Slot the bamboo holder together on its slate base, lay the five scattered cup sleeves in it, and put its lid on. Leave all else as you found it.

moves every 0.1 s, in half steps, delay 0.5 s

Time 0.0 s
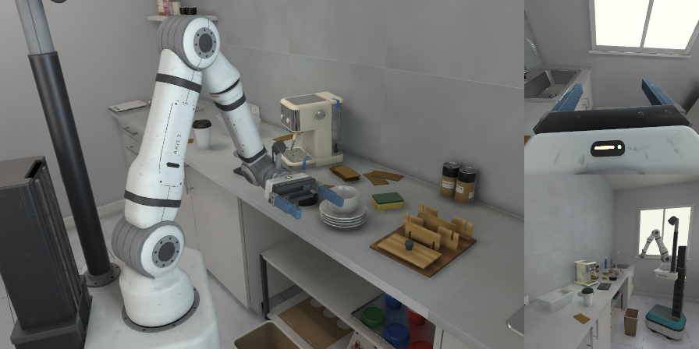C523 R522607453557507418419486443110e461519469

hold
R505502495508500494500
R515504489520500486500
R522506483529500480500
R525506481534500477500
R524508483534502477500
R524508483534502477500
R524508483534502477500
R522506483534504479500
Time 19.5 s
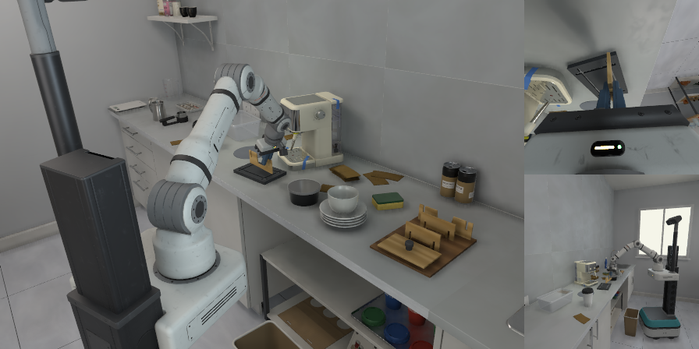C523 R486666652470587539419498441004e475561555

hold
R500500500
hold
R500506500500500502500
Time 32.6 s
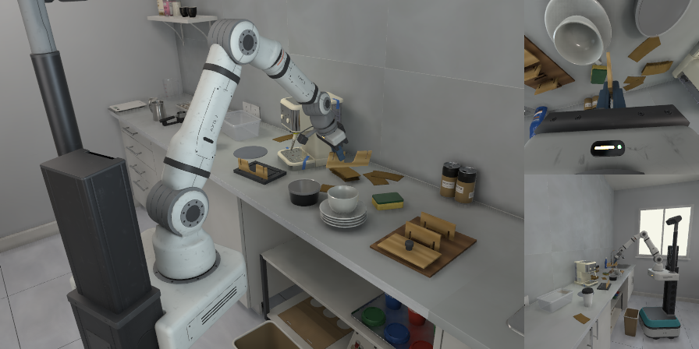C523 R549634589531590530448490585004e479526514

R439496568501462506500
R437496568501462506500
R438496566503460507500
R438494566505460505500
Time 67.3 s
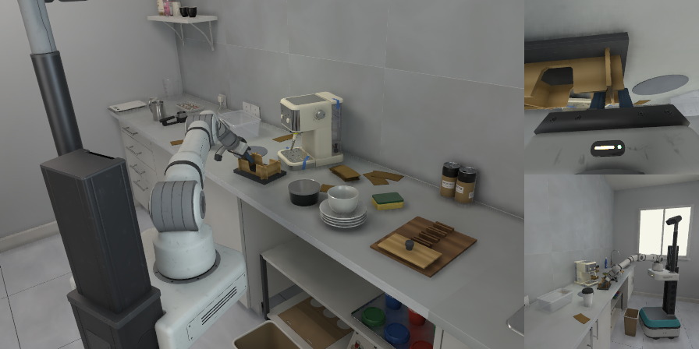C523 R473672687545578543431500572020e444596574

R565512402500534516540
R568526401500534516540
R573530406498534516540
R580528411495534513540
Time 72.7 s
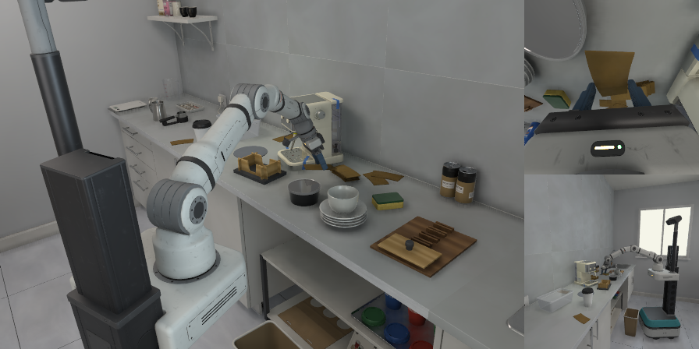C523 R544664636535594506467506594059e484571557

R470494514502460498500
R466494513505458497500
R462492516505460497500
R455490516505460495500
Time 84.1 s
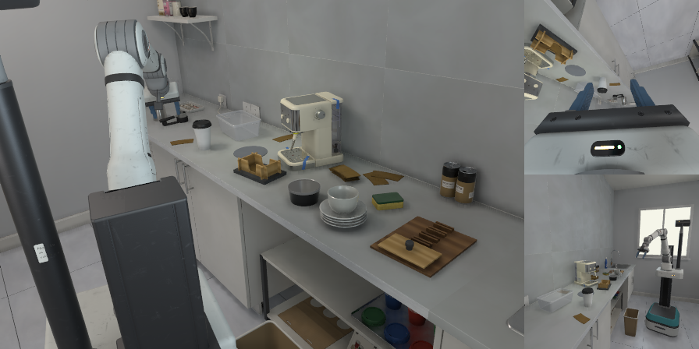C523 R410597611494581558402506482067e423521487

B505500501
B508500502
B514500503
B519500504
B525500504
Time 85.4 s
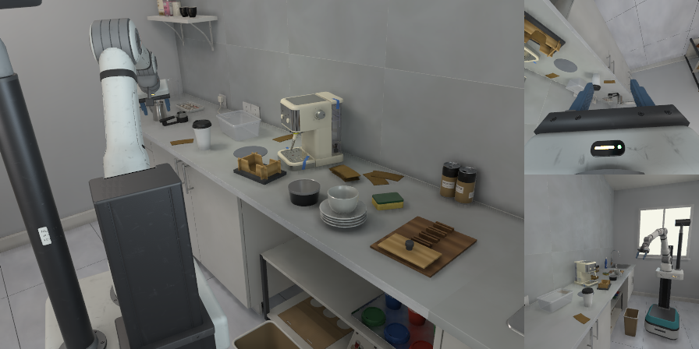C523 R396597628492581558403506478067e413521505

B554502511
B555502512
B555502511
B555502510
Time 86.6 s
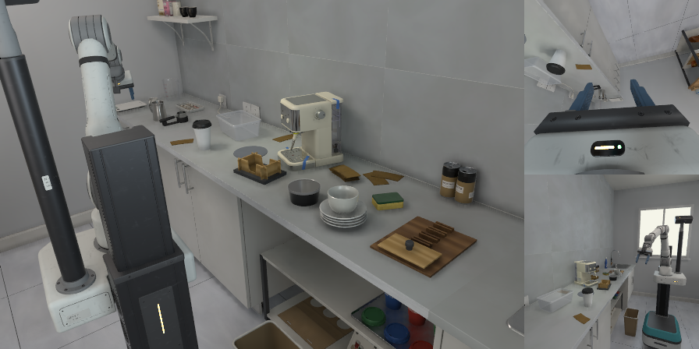C523 R346597680485581557406506467067e377521560

B536504499
B532504497
B528504496
B523505495
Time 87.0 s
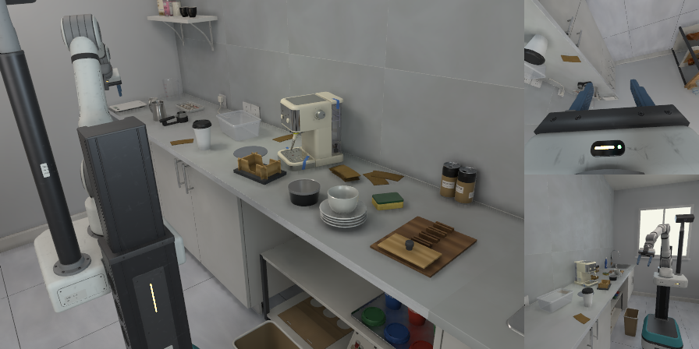C523 R330597695483581556407506464067e365521576

B519505495
B514505495
B509505495
hold
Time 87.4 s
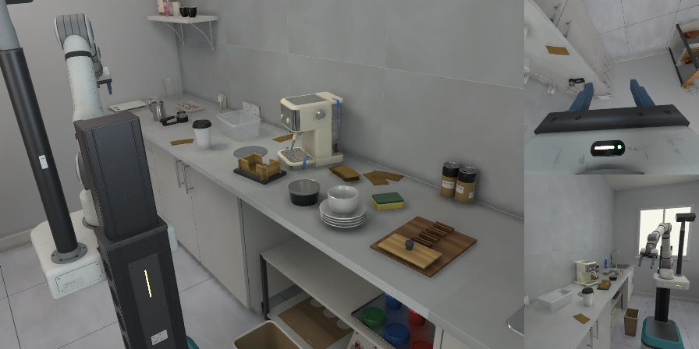C523 R318597705482581556408506462067e356521586

hold
hold
hold
hold
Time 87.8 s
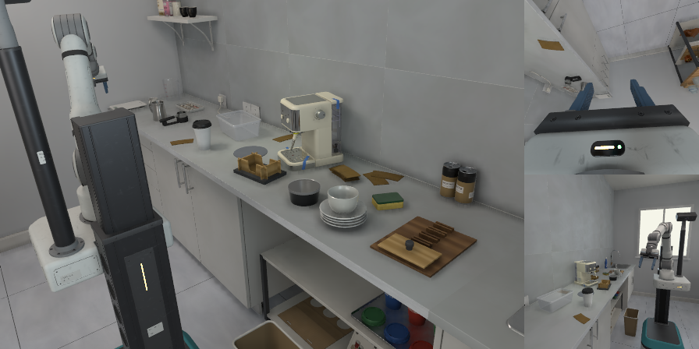C523 R314597710482581556408506461067e353521591

B500500500
B501500497
B503500492
B506500483
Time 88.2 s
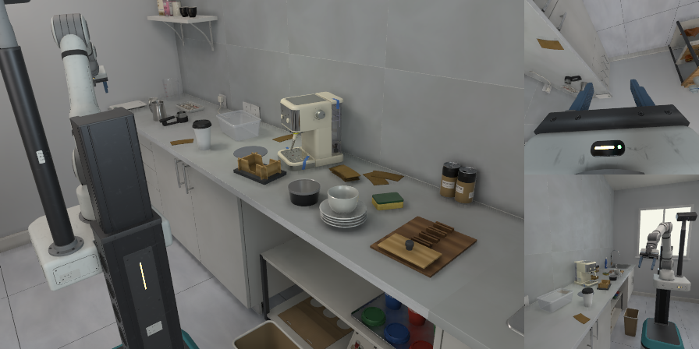C523 R315597710482581556408506462067e353521592

B508500472
R502500500 B511499461
R504500501 B514498451
B517498441
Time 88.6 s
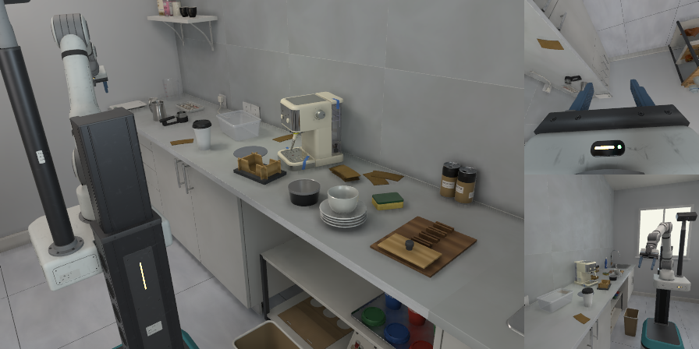C523 R315597710482581556408506462067e353521592

R502502502 B519497431
R502500500 B521496422
B523494414
B525493408
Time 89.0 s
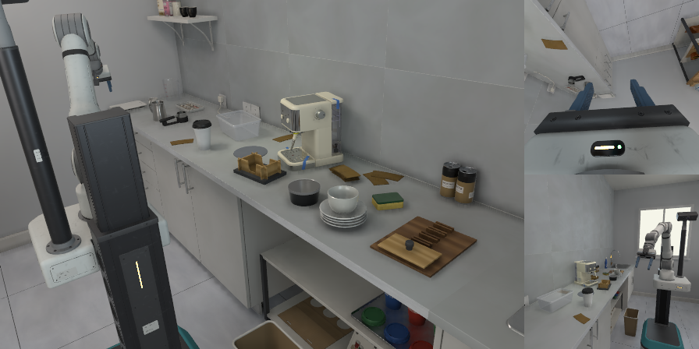C523 R322597717485581557406506467067e353521597

R502500500 B528491405
B530489406
B531487405
B530487404
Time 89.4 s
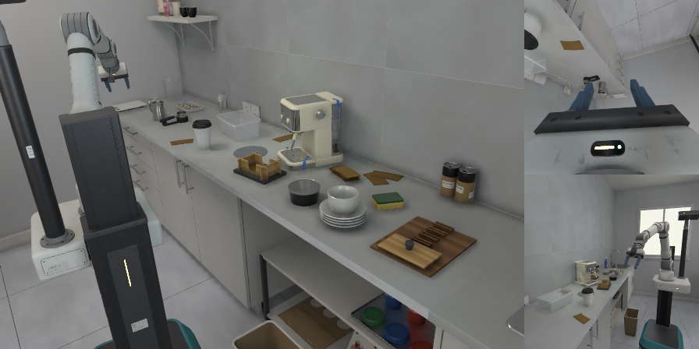C523 R341597728492581558402506479067e358521606

R501496496 B532484406
B535479411
B535478408
B533479403
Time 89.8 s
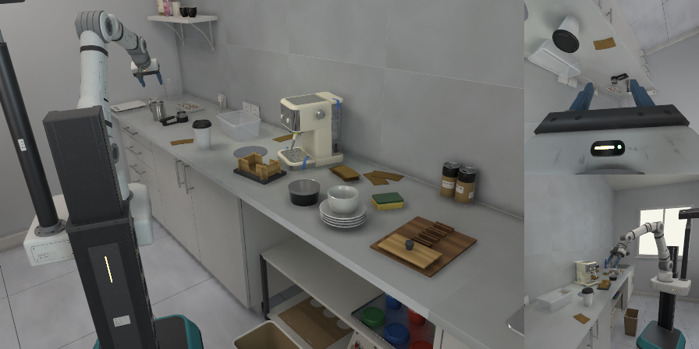C523 R379597740506581558400506502067e367521618

B537474409
B539470415
B535473410
B534471410
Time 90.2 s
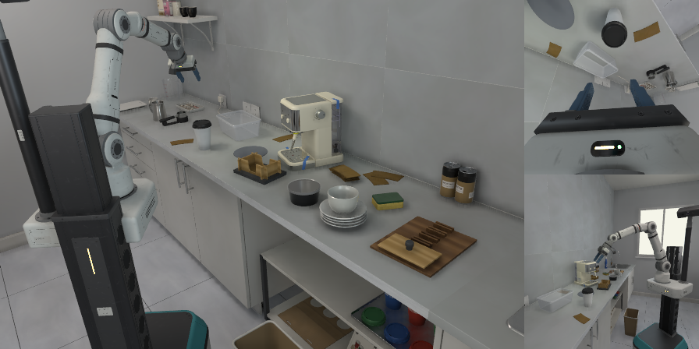C523 R423598744520581555404505527067e379521628

B536465423
B533464421
B530465417
B532460426
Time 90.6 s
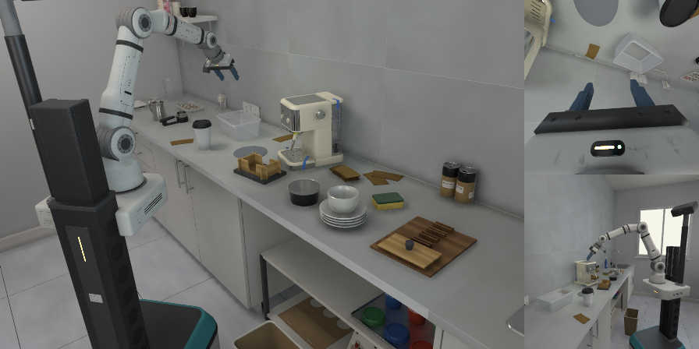C523 R473598733536581546417506555067e395521636

B529458432
B523460432
B522456443
R500498502 B519452456
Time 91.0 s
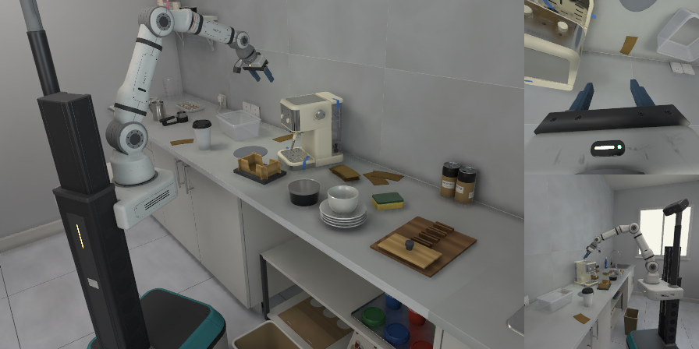C523 R506596718546581537431506572067e410521641

B515452455
B513451459
R496496499 B510448470
B507447476
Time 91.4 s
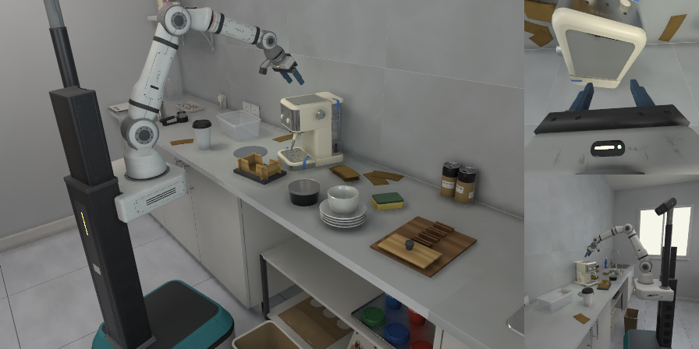C523 R531596701552581528445506584067e424521643

B504446484
R496496501 B502445494
R500500502
hold
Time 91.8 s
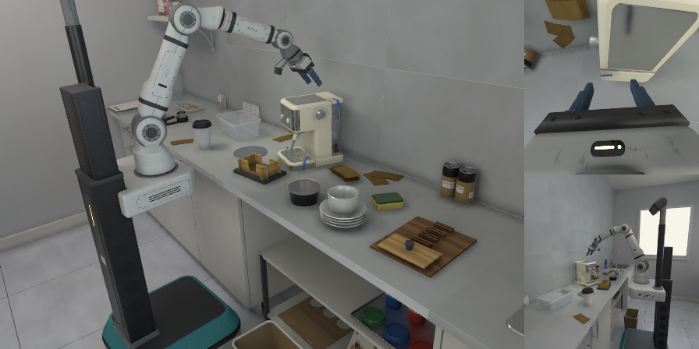C523 R550597686555581521458506590067e433521643

hold
hold
hold
hold
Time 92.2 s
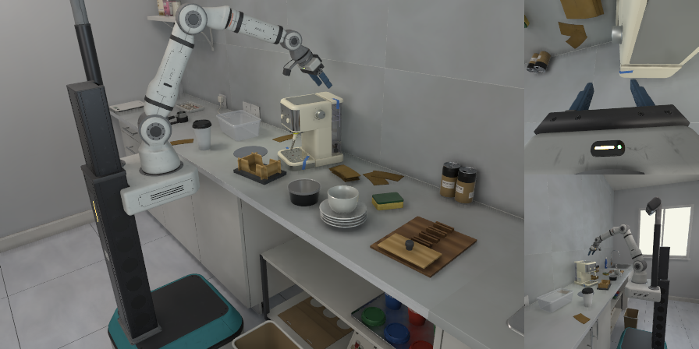C523 R554597681556581518461506592067e436521643

hold
hold
hold
hold
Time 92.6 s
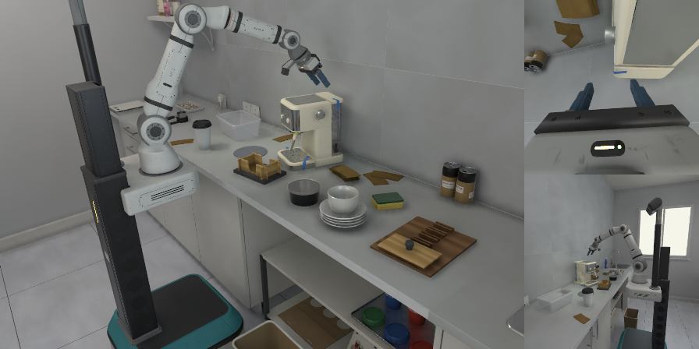C523 R553597684555581519460506591067e435521643

hold
R488506536500498502510 B500500500
R473510574
R463514600499496504500
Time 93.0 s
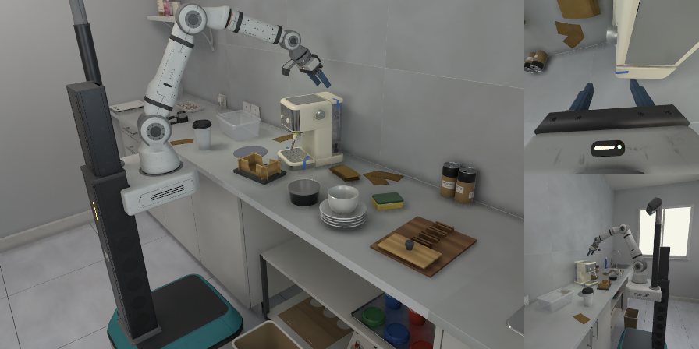C523 R553597683556581519460506592067e435521643

R459514610501494504500
R459512610501494504500
R458512611501496504500
R458508611501496504500
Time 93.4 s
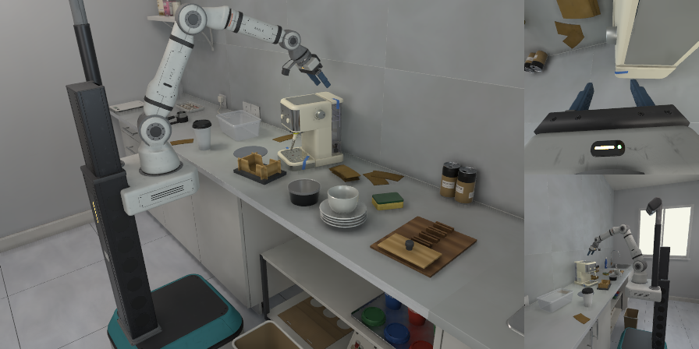C523 R551598687555581519460505591067e435521646

R459508610501494504500
R459512608501494504500
R461522608501496504500
R460538602501496504500
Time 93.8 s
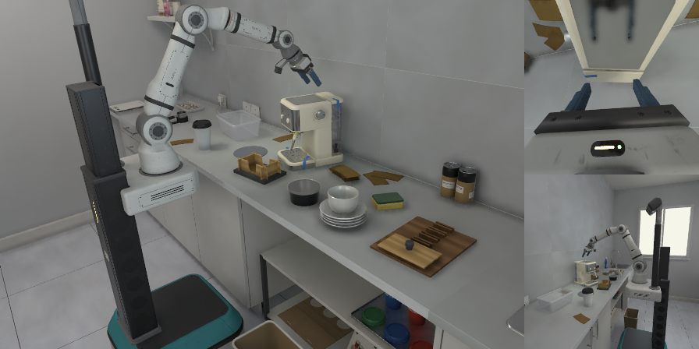C523 R543601709552583521457505590077e434523654

R464552596501496504500
R465562590501496504500
R465570589502496502500
R466576585502496502500
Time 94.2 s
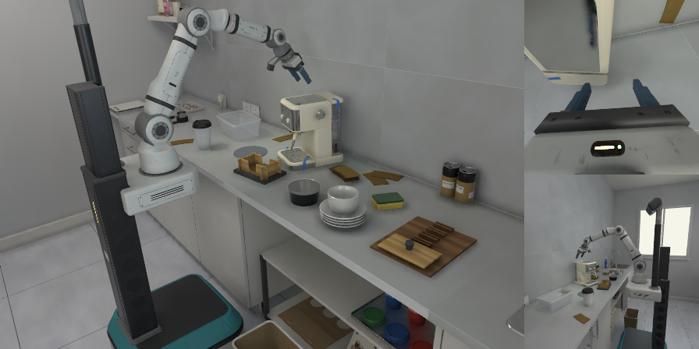C523 R535603731549584523454503589077e435527664

R467578581500496502500
R468580577500496502500
R469582575502496502500
R470578569
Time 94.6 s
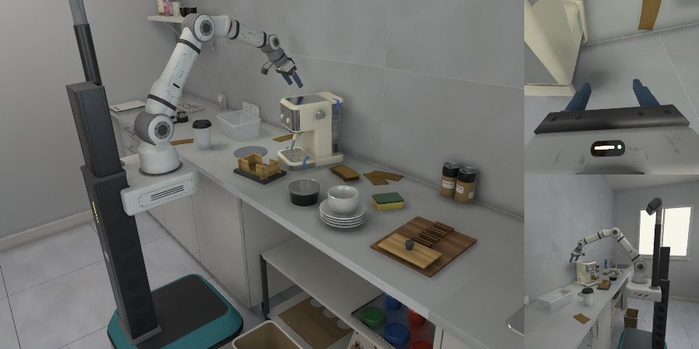C523 R527616753546586524451501587077e437534676

R474566560502498502500
R484540535
R495514513
R500500500
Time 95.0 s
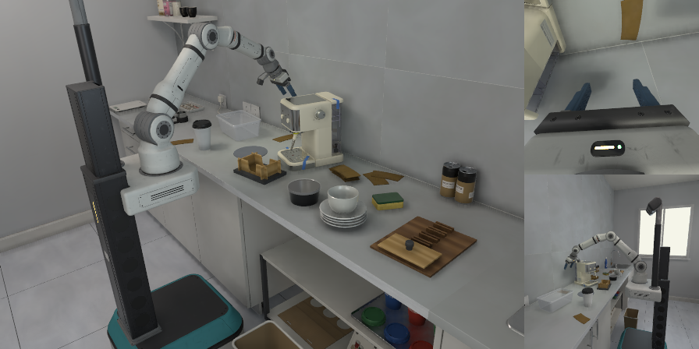C523 R521630767544586525449501586077e440544688

hold
hold
hold
R500496498
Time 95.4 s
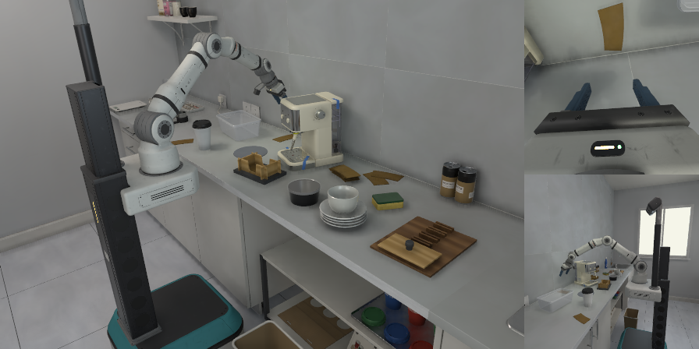C523 R516642777543587526449500586077e440551694

hold
hold
hold
R500504500
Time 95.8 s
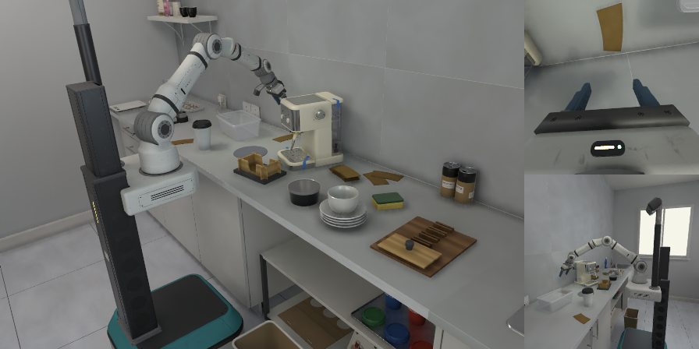C523 R516642777543587526448500586077e440551694

R500514500e500514500
R500528500e500528500
R500540500e500540500
R500550500e502546502
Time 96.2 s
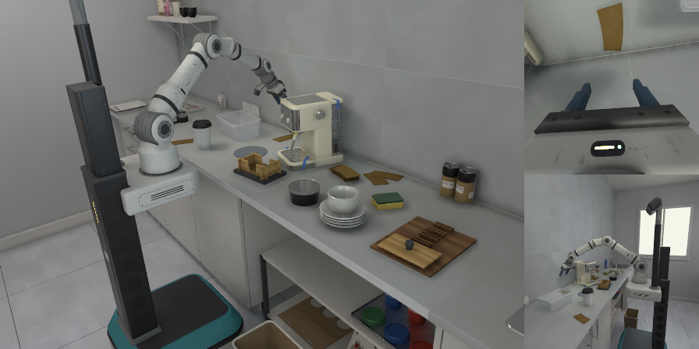C523 R517642777543587526448500586077e440551694

R500552500e502546502
R500544500e500542500
R500538500e498540498
R498542498e500542500
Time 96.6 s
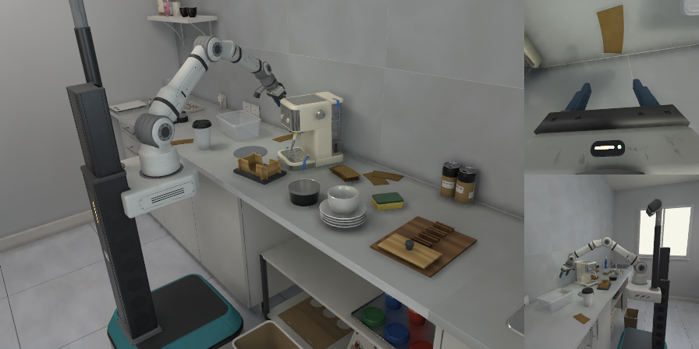C523 R517647777543587526448500586077e441556694

R500542500e500542500
R500540500e500540500
R500536500e500540500
R500540500e500540500
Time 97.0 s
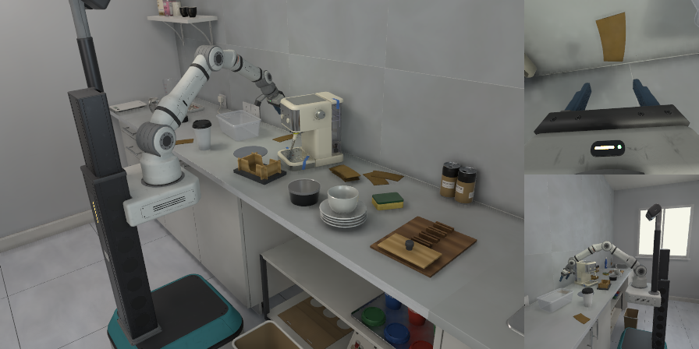C523 R517657777543587526448500586077e441565694

R500538500e500540500
R500538500e500540500
R498534500e498538498
R500526500e497534495
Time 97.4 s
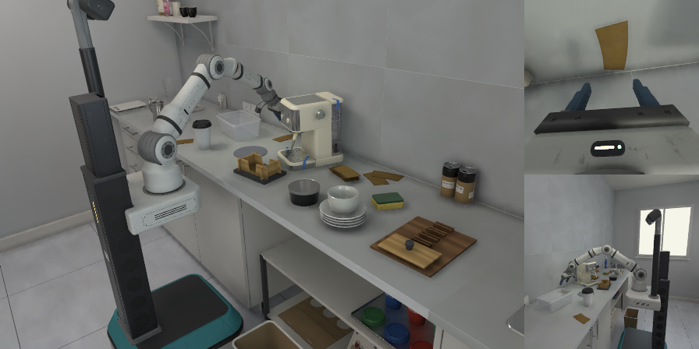C523 R517665777543587526448500586077e441573694

hold
hold
hold
hold
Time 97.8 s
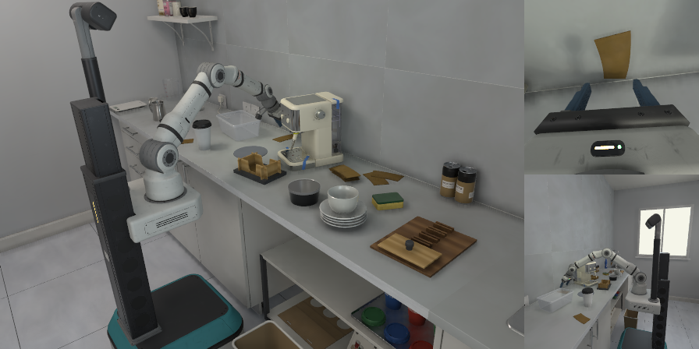C523 R517673777543587526448500586077e441581694

hold
R502520509
R504536517498500502500
R504546519
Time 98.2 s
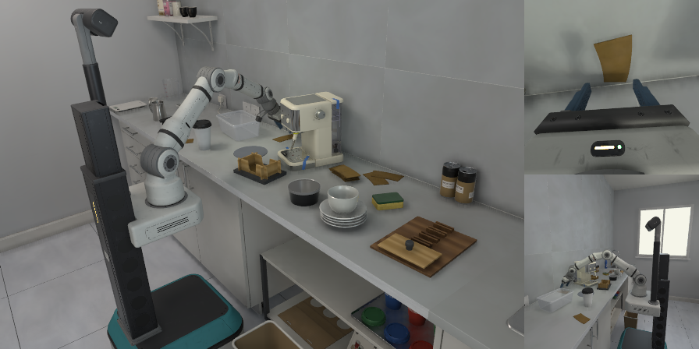C523 R517674777543587526448500586077e440584694

R503540515
R500532508
R501524504
R500514500
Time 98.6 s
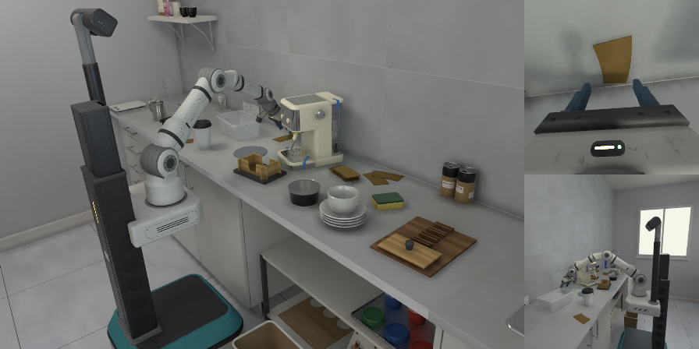C523 R517679780542587525448500586077e442587696

hold
hold
R500506500498500502479
hold
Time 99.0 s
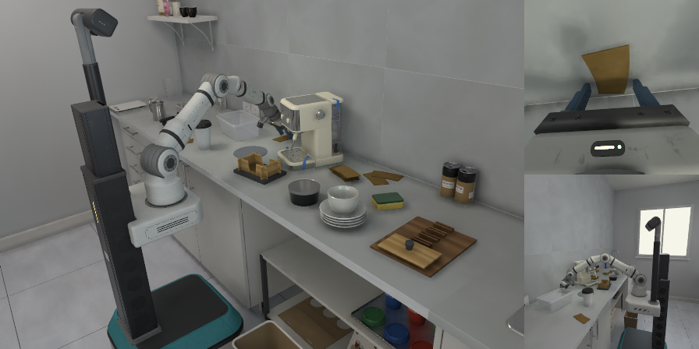C523 R517685781542587525448500586077e443592698

hold
R500506498500500500500
hold
hold
hold
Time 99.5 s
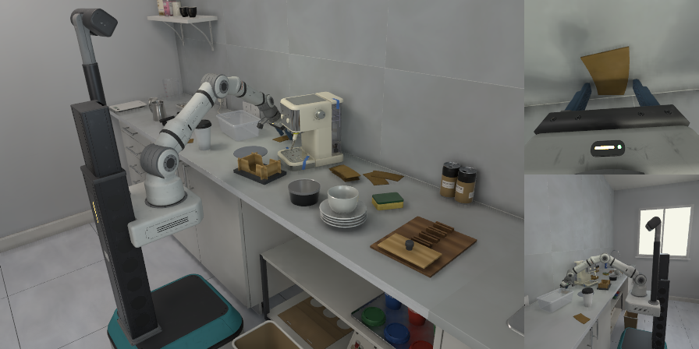C523 R517685781542587525448500586077e443592699

hold
R500476498
R497448493500502502500
R480430471507512504500
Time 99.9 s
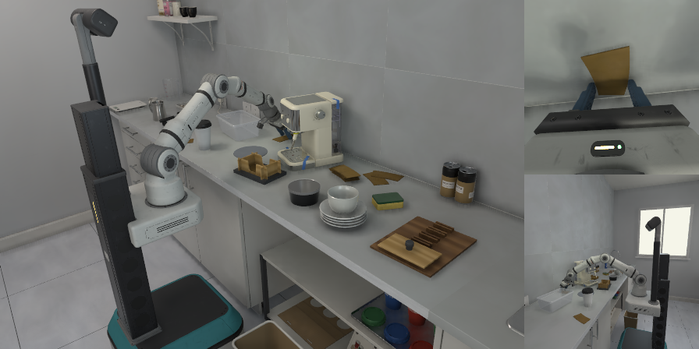C523 R517685781542587525448500586059e443592698

R460440442513522505500
R446454420519530508500
R442466413520532511500
R440474411520534511500
R439476408520534511500
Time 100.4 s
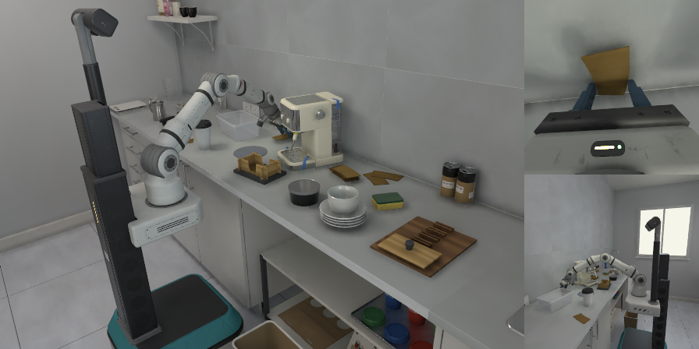C523 R517678780542588525449500586059e441586695

R439476406518534512500
R442476403516534512500
R447476400513536513500
R450476396511538513500
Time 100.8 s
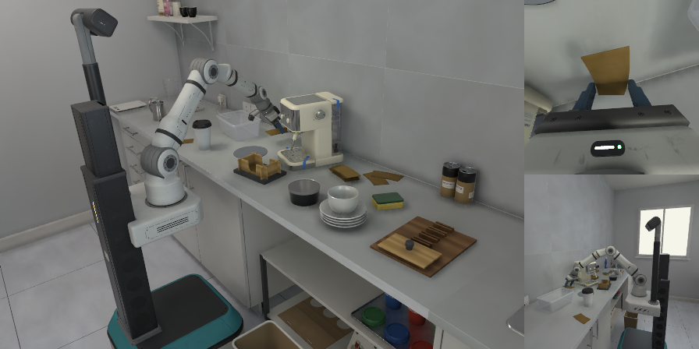C523 R505669762543586528472483594059e432568682

R457478390505540513500
R462480387499540512500
R474484387491538510500
R485486388483536511500
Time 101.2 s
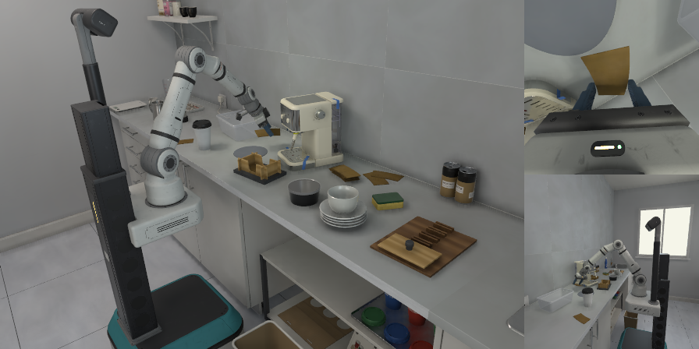C523 R493663743543586528497470595059e422555667

R494492390477536509500
R498496391476536507500
R502504394477536503500
R504510394477534503500
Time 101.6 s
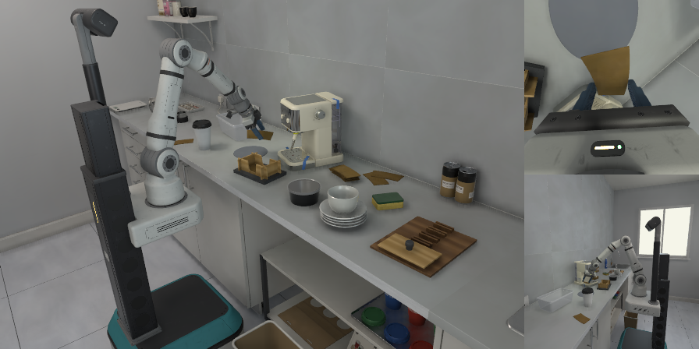C523 R485659723542588520522469592059e413548654

R506514395475534501500
R505518397476534499500
R506520403478532497500
R505520415480528498500
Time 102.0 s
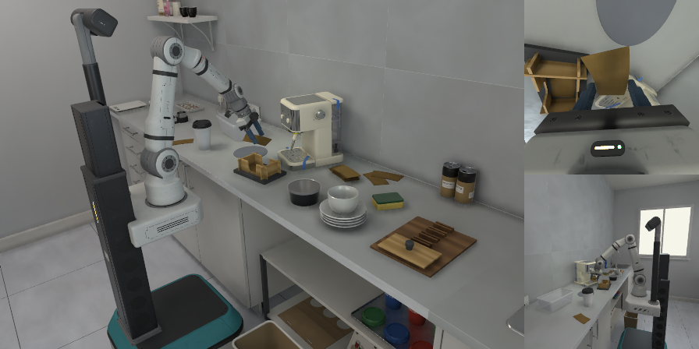C523 R484658698540592494548485586059e410546648

R504512448486518497500
hold
R500500498
hold
